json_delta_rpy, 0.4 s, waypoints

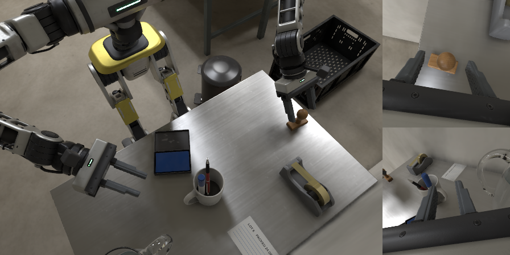R 550 -218 188, 73 61 -31, 64 -77 1, 31. L 578 288 69, 58 0 -81, -1 -100 0, 70. Camera 778 -201 759, -43 24 -87, 54 84 -4

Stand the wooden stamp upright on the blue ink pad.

{"right": {"position": {"x": -0.3, "y": 0.2, "z": 0.6}}, "left": {"position": {"x": 7.6, "y": 0.2, "z": -10.3}, "rotation": {"roll": 0.0, "pitch": -0.2, "yaw": 0.0}}}
